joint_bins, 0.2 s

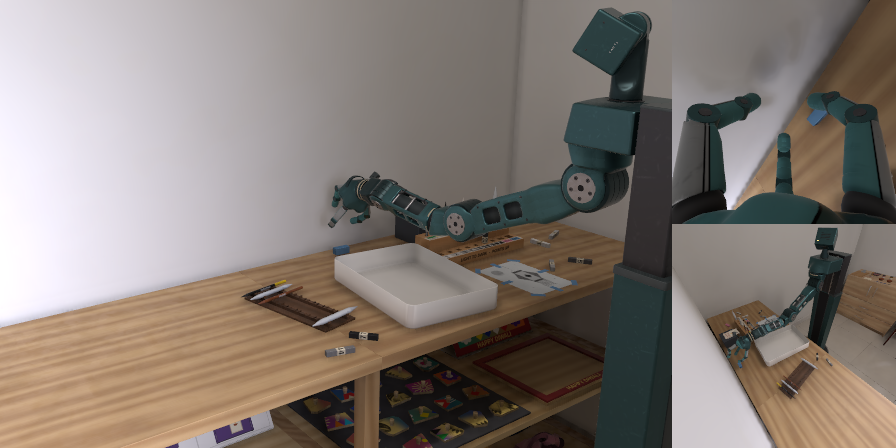R joints -9 59 41 -41 -18 -139, 861 87 113, 72 -2 -69, -69 3 -72, 63, tips 0 -40 153, 35 20 153, -34 20 153. Torso joints 526. Base. Camera -879 1284 747, 79 -54 -30, -56 -83 0

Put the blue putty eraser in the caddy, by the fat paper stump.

128 129 128 130 127 126 108 128 128 128 128 128 128 128 128 128 115 128 128 128
